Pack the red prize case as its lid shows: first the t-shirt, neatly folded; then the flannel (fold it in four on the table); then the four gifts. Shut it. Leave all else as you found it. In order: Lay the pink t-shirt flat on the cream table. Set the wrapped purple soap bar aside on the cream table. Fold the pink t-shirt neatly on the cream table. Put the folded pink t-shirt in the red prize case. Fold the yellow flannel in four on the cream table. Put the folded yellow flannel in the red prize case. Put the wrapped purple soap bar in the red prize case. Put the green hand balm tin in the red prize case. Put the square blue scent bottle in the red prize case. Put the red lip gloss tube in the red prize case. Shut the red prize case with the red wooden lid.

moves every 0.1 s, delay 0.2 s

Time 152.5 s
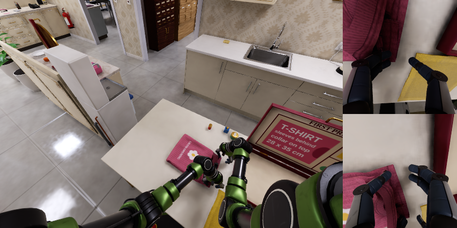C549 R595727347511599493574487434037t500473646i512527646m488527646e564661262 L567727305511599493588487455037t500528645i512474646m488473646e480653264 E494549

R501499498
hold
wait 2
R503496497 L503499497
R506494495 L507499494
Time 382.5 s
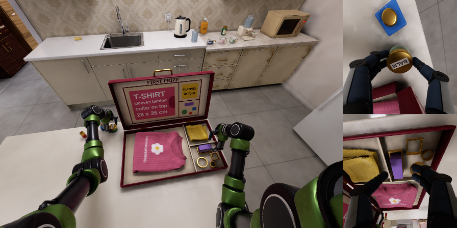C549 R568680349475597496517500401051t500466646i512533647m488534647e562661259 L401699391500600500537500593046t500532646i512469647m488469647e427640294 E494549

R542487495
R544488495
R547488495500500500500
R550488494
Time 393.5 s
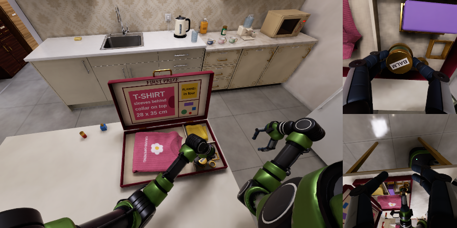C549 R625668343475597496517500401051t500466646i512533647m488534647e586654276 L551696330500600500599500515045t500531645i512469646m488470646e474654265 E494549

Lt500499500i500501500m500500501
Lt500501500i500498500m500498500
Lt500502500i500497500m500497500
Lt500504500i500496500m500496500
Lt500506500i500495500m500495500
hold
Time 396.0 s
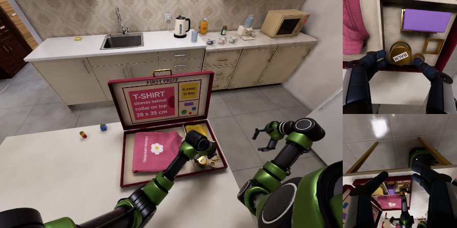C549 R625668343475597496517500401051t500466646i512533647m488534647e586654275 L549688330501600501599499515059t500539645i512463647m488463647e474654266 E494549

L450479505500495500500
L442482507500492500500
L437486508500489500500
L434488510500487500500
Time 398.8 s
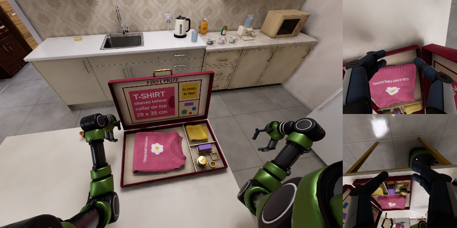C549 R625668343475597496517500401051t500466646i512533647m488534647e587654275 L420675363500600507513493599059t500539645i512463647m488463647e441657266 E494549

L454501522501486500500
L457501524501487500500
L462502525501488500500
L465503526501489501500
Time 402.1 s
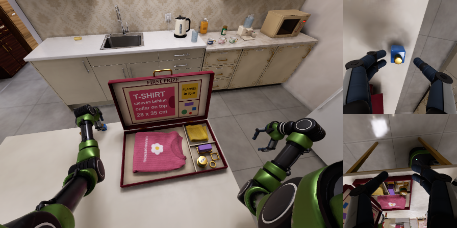C549 R625668343475597496517500401051t500466646i512533647m488534647e587654275 L382693394498600508475492596059t500539645i512463647m488463647e424640294 E494549

L500511499
L500508499
L500505499
hold
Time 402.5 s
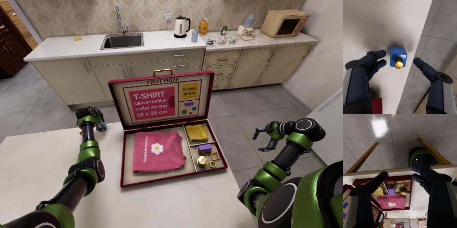C549 R625668343475597496517500401051t500466646i512533647m488534647e587654275 L383698394498600508475492596059t500539645i512463647m488463647e424640294 E494549

hold
hold
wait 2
Lt500496500i500504500m500504500
Lt500495500i500505500m500505500
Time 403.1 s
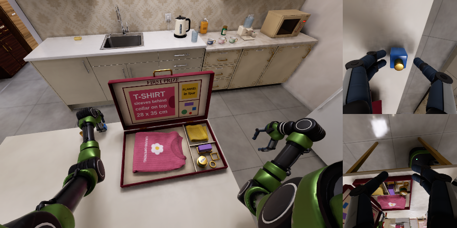C549 R625668343475597496517500401051t500466646i512533647m488534647e587654275 L383698394498600508475492596059t500539645i512463647m488463647e424640294 E494549

Lt500495500i500505500m500505500
Lt500495500i500505500m500505500
Lt500495500i500505500m500505500
Lt500495500i500505500m500505500
Lt500495500i500505500m500505500
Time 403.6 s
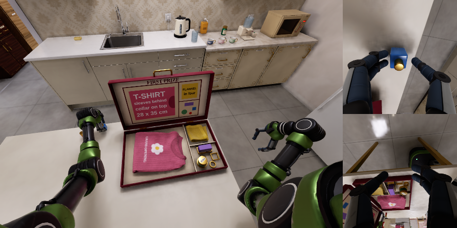C549 R625668343475597496517500401051t500466646i512533647m488534647e587654275 L383698394498600508475492596047t500533645i512468647m488468647e424640294 E494549

Lt500495500i500505500m500506500
Lt500495500i500505500m500506500
Lt500495500i500505500m500506500
Lt500495500i500505500m500506500
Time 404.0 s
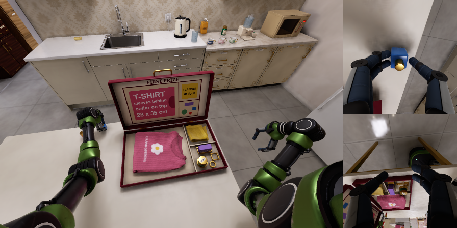C549 R625668343475597496517500401051t500466646i512533647m488534647e587654275 L383698394498600508475492596037t500528645i512473647m488473647e424640294 E494549

Lt500499500i500501500m500501500
Lt500496499i500503499m500503499
Lt500493497i500505498m500506497
Lt500491497i500507498m500507497
Li500506498
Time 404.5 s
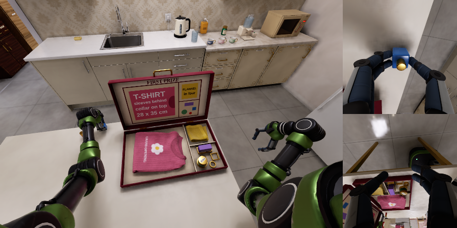C549 R625668343475597496517500401051t500466646i512533647m488534647e587654275 L383698394498600508475492596031t500525646i512476647m488477647e424640294 E494549

Lt500491498i500507498m500508498
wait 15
L500497499
L500494499
L500489499
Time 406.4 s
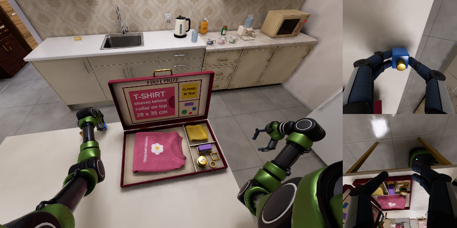C549 R625668343475597496517500401051t500466646i512533647m488534647e587654275 L383698394498600508475492596030t500524645i512477646m488477646e424640294 E494549

L500485498
L500479498
L500473496
L502469492500501500500
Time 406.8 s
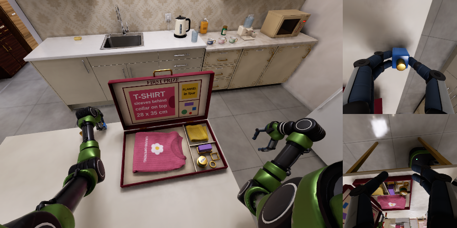C549 R625668343475597496517500401051t500466646i512533647m488534647e587654275 L383696394498600508475492596030t500524645i512477646m488477646e424640293 E494549

L505466486500503500500
L512468476500506500500
L518471468500508500500
L526475458500510500500
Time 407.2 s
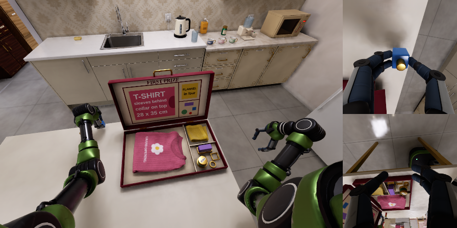C549 R625668343475597496517500401051t500466646i512533647m488534647e587654275 L383688392498600508476492597030t500524645i512477646m488477646e424641292 E494549

L531478453500511500500
L538481450500513500500
L543483450500515500500
L549486454500517500500
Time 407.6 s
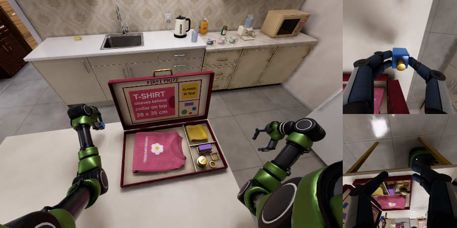C549 R625668343475597496517500401051t500466646i512533647m488534647e587654275 L391679380499600509486491599030t500524645i512477646m488477646e430650280 E494549

L555489460499518499500
L560492466499519499500
L563493471499519499500
L565495475500520500500
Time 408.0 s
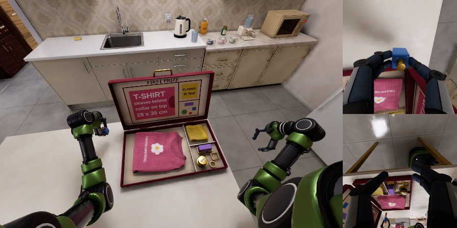C549 R625668343475597496517500401051t500466646i512533647m488534647e587654275 L403675368500600510501490600030t500524645i512477646m488477646e435655272 E494549

L566495478500521500500
L567496479500521499500
L567496481499522499500
L567496482500522499500
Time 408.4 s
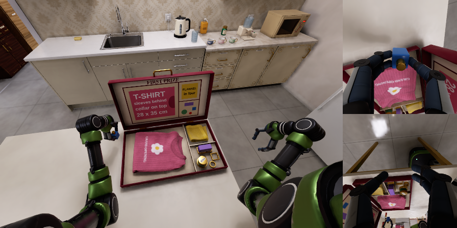C549 R625668343475597496517500401051t500466646i512533647m488534647e587654275 L425673360501600509523491597030t500524645i512477646m488477646e442659263 E494549

L567497483500523499500
L567497483500523499500
L567497483500523499500
L567498484500522500500
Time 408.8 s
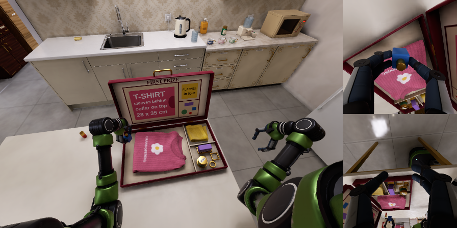C549 R625668343475597496517500401051t500466646i512533647m488534647e587654275 L443673355503600508542491590030t500524645i512477646m488477646e445660260 E494549

L567498485500522500500
L567499486500522500500
L567499486500522499500
L567500487500522499500
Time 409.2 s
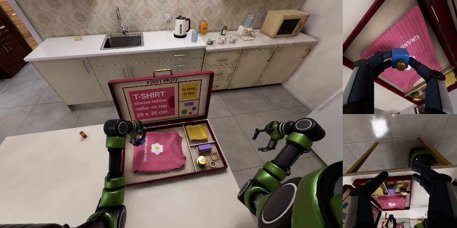C549 R625668343475597496517500401051t500466646i512533647m488534647e587654276 L463672351505600507562491578030t500524645i512477646m488477646e449660258 E494549

L568500487500521499500
L568500488500521499500
L568500489500520499500
L568501489500520499500
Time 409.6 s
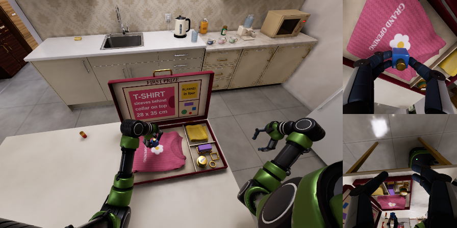C549 R625668343475597496517500401051t500466646i512533647m488534647e586654276 L484672347506600506578491562030t500524645i512477646m488477646e453660259 E494549

L567501490500519499500
L566501490500517499500
L564501491500516499500
L561501491500514499500
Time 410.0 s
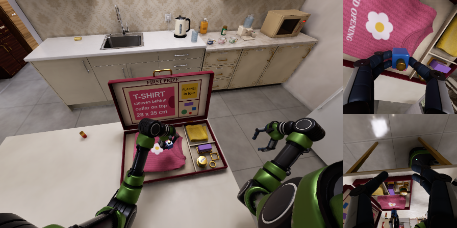C549 R625668343475597496517500401051t500466646i512533647m488534647e586654275 L505673344507600504589491544030t500524645i512477646m488477646e458658262 E494549

L559501492500513500500
L557501492500512500500
L555501493500511500500
L553502494500509499500
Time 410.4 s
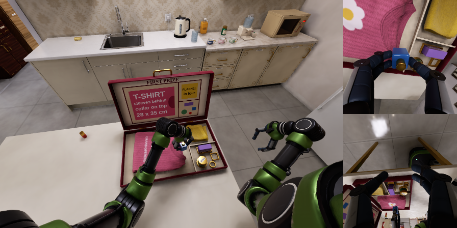C549 R625668343475597496517500401051t500466646i512533647m488534647e586654275 L524673342508600503595491529030t500524645i512477646m488477646e464656267 E494549

L550502495500508499500
L548503496
L546503496
L543504497
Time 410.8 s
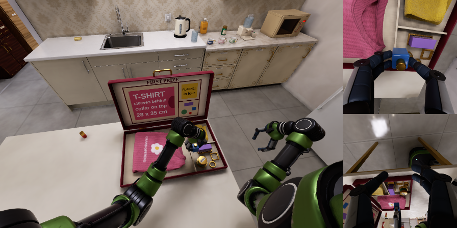C549 R625668343475597496517500401051t500466646i512533647m488534647e586654275 L540674340508600501598492519030t500524645i512477646m488477646e472653271 E494549

L540505497
L538505497
L535506497
L533507498
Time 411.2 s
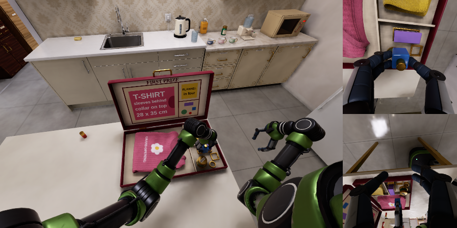C549 R625668343475597496517500401051t500466646i512533647m488534647e586654275 L554676340508600501598492517030t500524645i512477646m488477646e479650274 E494549

L530508498
L526510499m500507498
L522512499
L517514499
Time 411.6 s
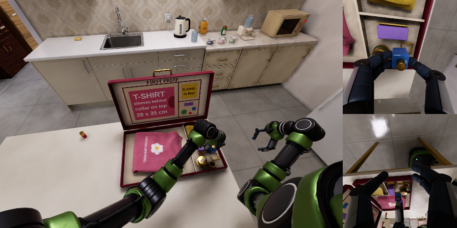C549 R625668343475597496517500401051t500466646i512533647m488534647e586654275 L565679339508600501598492517030t500524645i512477646m488477646e485646276 E494549

L512516499
L507516499
L505515499
L503513499
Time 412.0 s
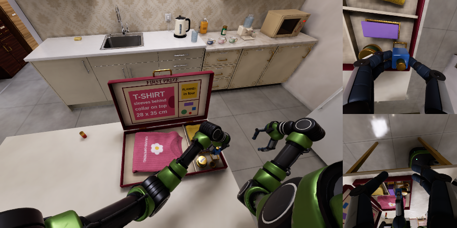C549 R625668343475597496517500401051t500466646i512533647m488534647e586654275 L570683339508600501598491517030t500524645i512477646m488477646e487645276 E494549

L502511499
L500508499
hold
hold
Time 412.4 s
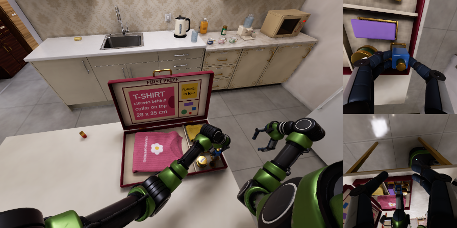C549 R625668343475597496517500401051t500466646i512533647m488534647e586654275 L572687340509600501598491517030t500524645i512477646m488477646e488644276 E494549

L499500499
hold
hold
L499500498
L498501498
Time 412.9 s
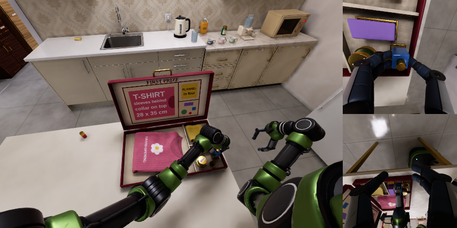C549 R625668343475597496517500401051t500466646i512533647m488534647e586654275 L572689340509600501598491517030t500524645i512477646m488477646e488645276 E494549

L497502497
L497502497
L497503498
L498503498
L499504499
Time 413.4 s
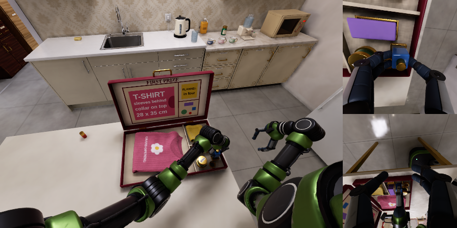C549 R625668343475597496517500401051t500466646i512533647m488534647e586654275 L572689339509600501598491517030t500524645i512477646m488477646e487645276 E494549

L499505499
L499505499
L499506499
L499506499
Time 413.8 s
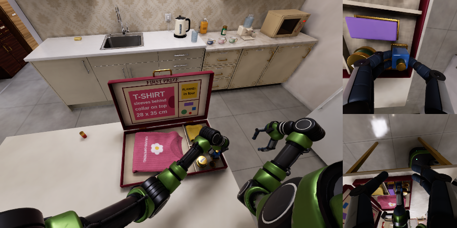C549 R625668343475597496517500401051t500466646i512533647m488534647e586654275 L571691339509600501598491517030t500524645i512477646m488477646e487645275 E494549

L499506499
hold
L499502498
hold
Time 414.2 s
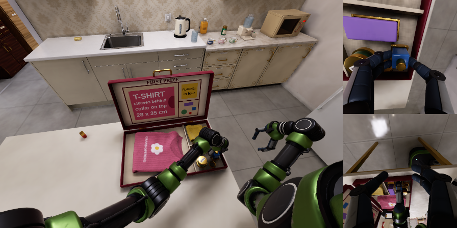C549 R625668343475597496517500401051t500466646i512533647m488534647e586654275 L571693339509600501598491517030t500524645i512477646m488477646e487645275 E494549

hold
hold
hold
L499500499
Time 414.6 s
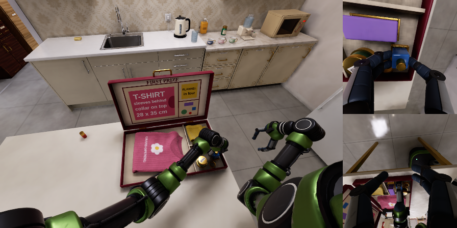C549 R625668343475597496517500401051t500466646i512533647m488534647e586654275 L571694339509600501598491517030t500524645i512477646m488477646e487646275 E494549

L499501500
L499503499
L499503499
L499503499
L499503499
L499503499
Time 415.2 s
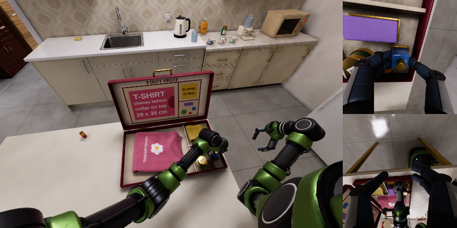C549 R625668343475597496517500401051t500466646i512533647m488534647e586654275 L571694339509600501598491517030t500524645i512477646m488477646e487646275 E494549

L500503499
L500502499
hold
hold
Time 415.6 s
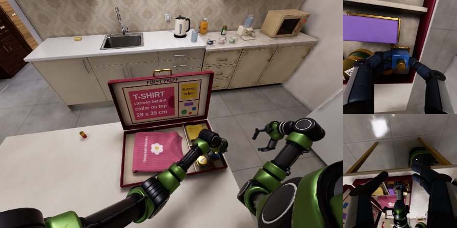C549 R625668343475597496517500401051t500466646i512533647m488534647e586654275 L571696339509600501598491517030t500524645i512477646m488477646e487646275 E494549

L499499499
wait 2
L498499499t500496499i500504499m500503500
Lt500499500i500501500m500501500
Lt500502500i500498500m500499500
Lt500503500i500497500m500497500
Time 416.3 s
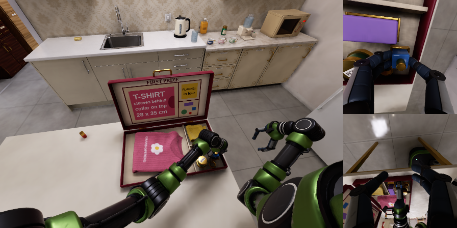C549 R625668343475597496517500401051t500466646i512533647m488534647e586654275 L571696339509600501598491517030t500524645i512477647m488477647e487646275 E494549

Lt500504500i500496500m500496500
Li500496500m500496500
Lm500496500
Lt500502500
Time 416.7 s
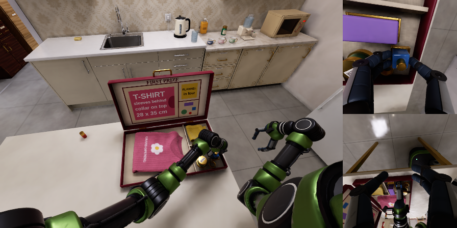C549 R625668343475597496517500401051t500466646i512533647m488534647e586654275 L571696339509600501598491517037t500528645i512473647m488474647e487646275 E494549

hold
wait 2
L499497499
L499494499
L499490499
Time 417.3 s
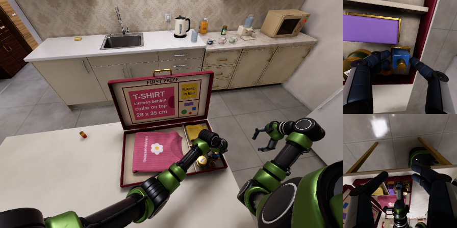C549 R625668343475597496517500401051t500466646i512533647m488534647e586654275 L571696339509600501598491517042t500530645i512471647m488471647e487646275 E494549

L499485499
L499479499
L498473499
L495468499
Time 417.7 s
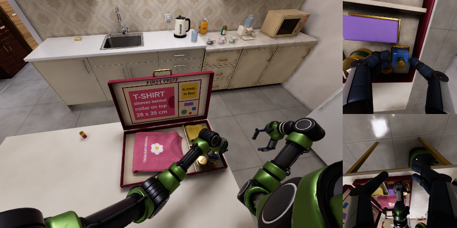C549 R625668343475597496517500401051t500466646i512533647m488534647e586654275 L571693339509600501598491517042t500530645i512471647m488471647e487646275 E494549

L489466499
L478467500
L465470501
L452474502500498500500
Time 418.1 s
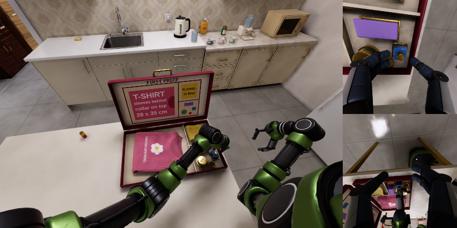C549 R625668343475597496517500401051t500466646i512533647m488534647e586654275 L570684339509600502598491517042t500530645i512471647m488471647e486646275 E494549

L443478503500496500500
L437483503500494501500
L433487503499492501500
L432490503499491501500
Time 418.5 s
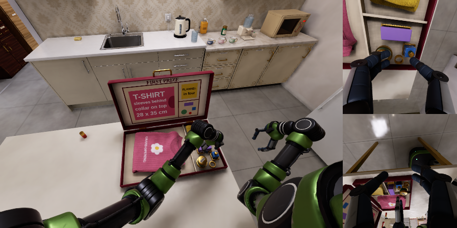C549 R625668343475597496517500401051t500466646i512533647m488534647e586654275 L559677340509600502598491518042t500530645i512471647m488471647e481649274 E494549

L431493504499490501500
L430495505499489501500
L430496505499488501500
L430497505499487501500
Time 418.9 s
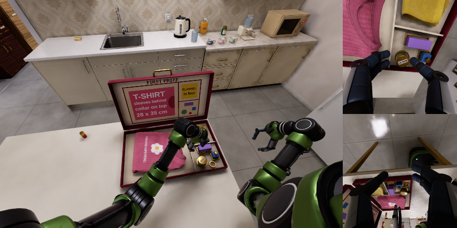C549 R625668343475597496517500401051t500466646i512533647m488534647e586654275 L539674341509600502596491527042t500530645i512471647m488471647e471654270 E494549

L430497505499486501500
L430497505499486501500
L430497505499485501500
L430498505499485502500
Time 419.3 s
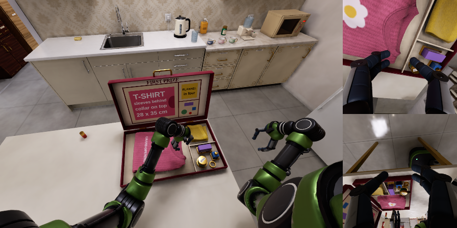C549 R625668343475597496517500401051t500466646i512533647m488534647e586654275 L518673343508600502592492539042t500530645i512471647m488471647e462657266 E494549

L430498506499484502500
L430498507500484502500
L430499507499484501500
L430499507499484501500
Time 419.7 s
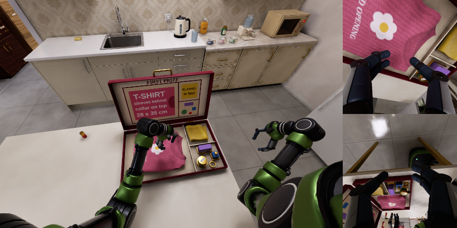C549 R625668343475597496517500401051t500466646i512533647m488534647e586654275 L497672345507600502585493553042t500530645i512471647m488471647e456659262 E494549

L430499507499483501500
L430499508499483502500
L430500508499483502500
L431500509499483502500
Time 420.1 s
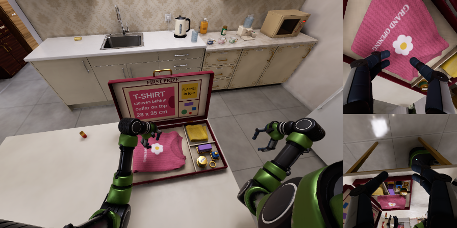C549 R625668343475597496517500401051t500466646i512533647m488534647e586654276 L476672348506600502574494567042t500530645i512471647m488471647e451660260 E494549

L431500510500483501500
L431500510500483501500
L431500511500483501500
L430500511499484501500
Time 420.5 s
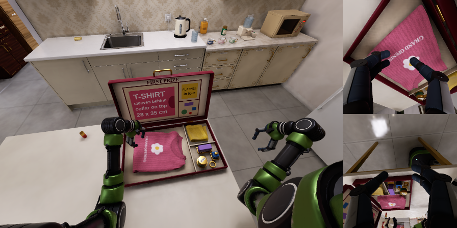C549 R625668343475597496517500401051t500466646i512533647m488534647e587654276 L456672351504600502561496579042t500530645i512471647m488471647e447659260 E494549

L431501512499484502500
L431501512499484502500
L431501513499484502500
L433501513499485501500
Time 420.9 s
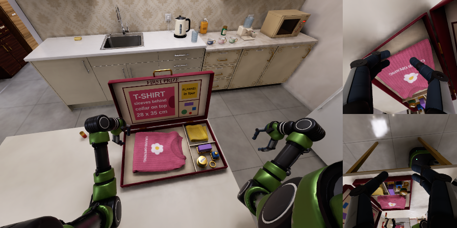C549 R625668343475597496517500401051t500466646i512533647m488534647e587654276 L435673354503600502547497588042t500530645i512471647m488471647e443658264 E494549

L434501513500486501500
L436501512500487501500
L438502512500488501500
L441501512500489501500
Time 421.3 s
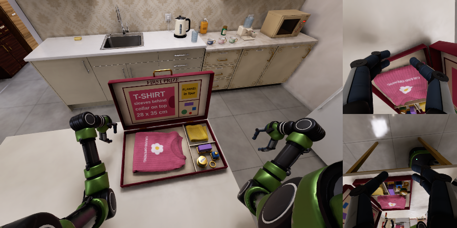C549 R625668343475597496517500401051t500466646i512533647m488534647e587654275 L415673358502600501532498595042t500530645i512471647m488471647e436656269 E494549

L444502512500490501500
L447502512500491501500
L449502512500491501500
L451502512500492501500
